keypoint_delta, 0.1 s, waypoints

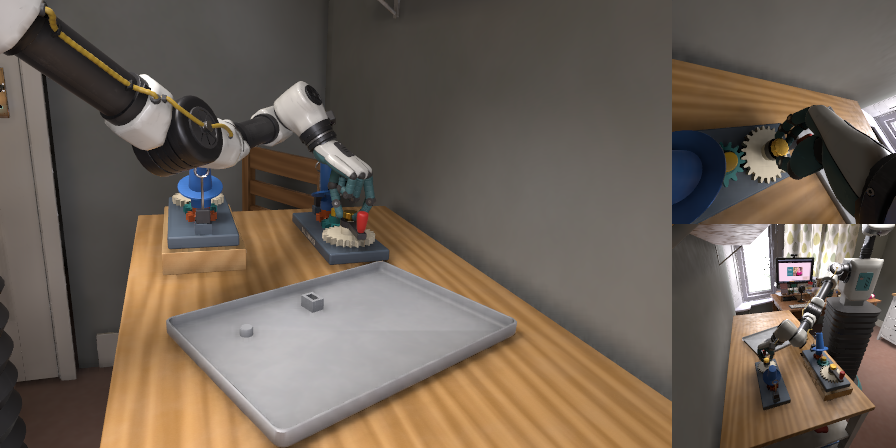R 39 271 968, 0 100 -4, 93 -2 -37, 19, tips 8 29 124, 26 64 125, 5 62 125, -10 43 56, -22 42 50. Base. Camera 354, 1 29 96, 100 -4 0

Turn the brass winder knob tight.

R501498501494500503505500498t502497500i500505500m500504500r500500500l501500501 B500500500
